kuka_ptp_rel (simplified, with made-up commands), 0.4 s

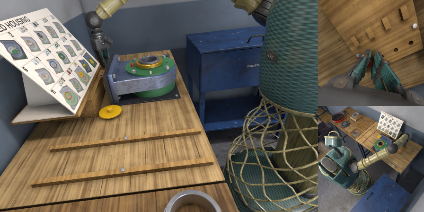R joints 127 36 19 77 -44 -59 58, 857 -484 888, 0 -1 -100, 76 65 0, 12. Torso joints 565. Base. Camera 686 601 1266, -8 -83 -55, -98 16 -9

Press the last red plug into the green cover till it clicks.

PTP_REL {A1 6.38, A2 0.77, A3 -0.29, A4 7.42, A5 -2.07, A6 -0.75, A7 0.53}
GRIP(0.0)
SET_torso({t1 -0.9})
